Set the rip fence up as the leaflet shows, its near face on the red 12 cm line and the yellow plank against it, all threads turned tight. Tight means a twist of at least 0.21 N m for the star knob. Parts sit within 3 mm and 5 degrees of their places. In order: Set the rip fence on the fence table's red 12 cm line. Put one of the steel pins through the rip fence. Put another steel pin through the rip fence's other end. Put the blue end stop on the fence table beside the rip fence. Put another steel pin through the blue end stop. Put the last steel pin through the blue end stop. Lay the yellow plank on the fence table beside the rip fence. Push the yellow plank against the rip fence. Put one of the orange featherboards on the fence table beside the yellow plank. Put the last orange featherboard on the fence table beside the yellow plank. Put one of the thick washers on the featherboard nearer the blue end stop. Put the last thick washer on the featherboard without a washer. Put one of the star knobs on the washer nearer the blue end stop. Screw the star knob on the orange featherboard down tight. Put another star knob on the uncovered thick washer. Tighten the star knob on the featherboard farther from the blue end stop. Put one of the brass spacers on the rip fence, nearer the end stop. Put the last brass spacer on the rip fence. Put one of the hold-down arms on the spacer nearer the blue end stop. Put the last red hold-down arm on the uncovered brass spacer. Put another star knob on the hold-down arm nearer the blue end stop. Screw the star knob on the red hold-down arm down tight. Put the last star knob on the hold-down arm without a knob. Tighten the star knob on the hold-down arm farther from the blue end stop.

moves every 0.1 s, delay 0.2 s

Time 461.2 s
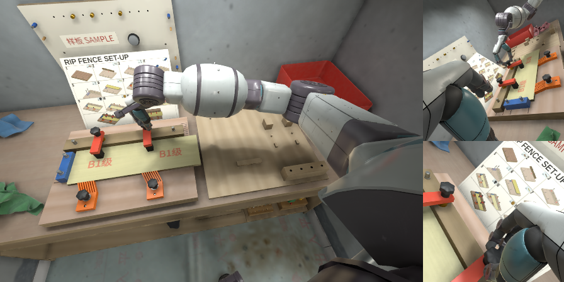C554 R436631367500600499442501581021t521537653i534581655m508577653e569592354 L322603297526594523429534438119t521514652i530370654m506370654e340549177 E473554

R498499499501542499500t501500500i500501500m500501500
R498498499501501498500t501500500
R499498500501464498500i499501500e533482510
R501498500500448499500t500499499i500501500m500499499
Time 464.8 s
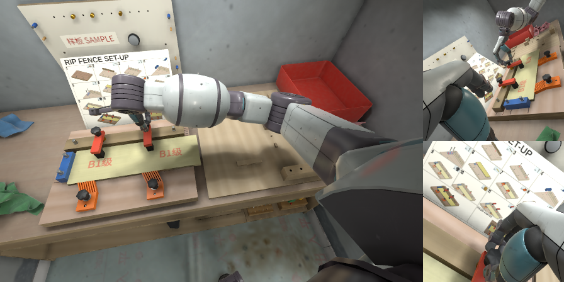C554 R436631367499600499478501598023t521536653i534579655m509579654e556600351 L322603297526594523429534438119t521514652i530370654m506370654e340549177 E473554

Ri500501500m500501500
R501500500t500499500i500502500m500502500
Rt500495500i500507500m500505500
Rt500494500i499507500
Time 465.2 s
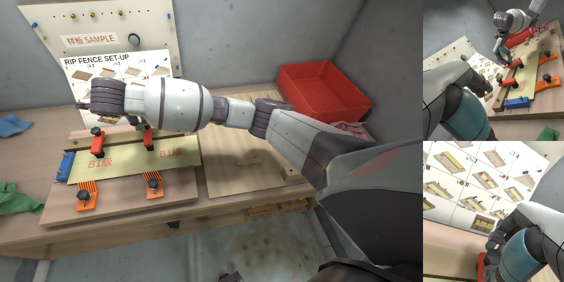C554 R436631367500600500513500599027t521534653i534581655m509582654e544603348 L322603297526594523429534438119t521514652i530370654m506370654e340549177 E473554

Rt501496500i499504500m500502500
R499500500500496500500t501499500i500500499
R500499500500477500500i500499500
R500498501500457500500i500499500e547482512
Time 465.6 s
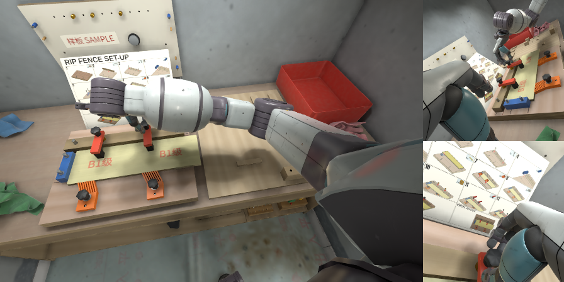C554 R436631367500600500513500599037t521529653i533587655m509586654e544603348 L322603297526594523430534438119t521514652i530370654m506370654e340549177 E473554

R502498501500447501500
R503499500499445501500e555476509
R502500500499447501500
R500499501498450502500
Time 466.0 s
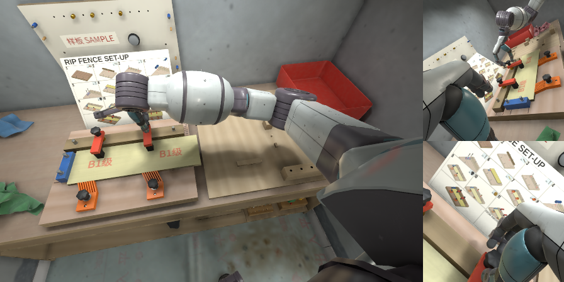C554 R436631367501600501452500588037t522529653i534586655m509586654e559597352 L322603297526594523430534438119t521514652i530370654m506370654e340549177 E473554

R500499501498455502500e525477506
R501499501499459502500e516472509
R501499502499461501500
R500499502498462501500
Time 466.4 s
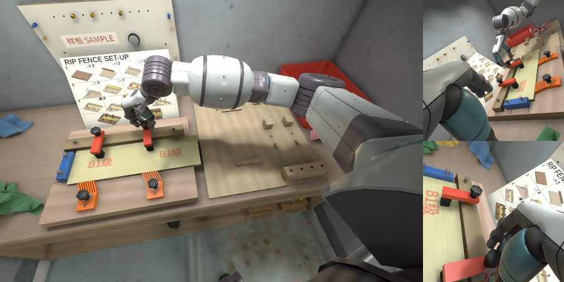C554 R436631367501600501407501536036t522529653i534586655m509586654e574587355 L322603297526594523430534438119t521514652i530370654m506370654e340549177 E473554

R500500501498462501500
R500500501499462500500t500501500i500498500m500499500
R499499501499460500500t500504500i500495500m500495500
R499499501499457500500t500508500i500495500
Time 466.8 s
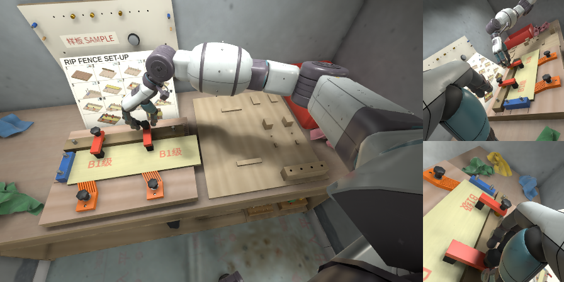C554 R437631367501600501402501480036t522529653i534586655m509586654e573580358 L322603297526594523429534438119t521514652i530370654m506370654e340549177 E473554

R499500500499454500500t500504500i500495500m500495500
R499500500499450499500t500504500i500499500m500495500e448492505
R499500500499466499500t500503499i500497499m500498499
R499500500499508499500t501518495i499490497m500493497
